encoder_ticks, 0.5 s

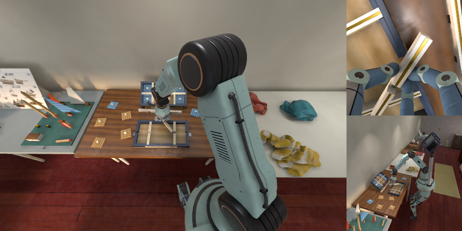R joints -18 33 103 -4 33 89, 474 157 74, 6 2 -100, 37 -93 0, 8, tips 0 -16 147, 7 8 143, -4 8 144. Torso joints 274. Base. Camera 43 193 713, 56 -14 -82, -24 -97 0
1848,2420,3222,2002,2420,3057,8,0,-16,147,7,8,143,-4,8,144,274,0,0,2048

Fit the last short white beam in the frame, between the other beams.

1832,2391,3285,2017,2389,3302,0,0,4,136,-7,-4,132,10,-6,132,274,0,0,2048
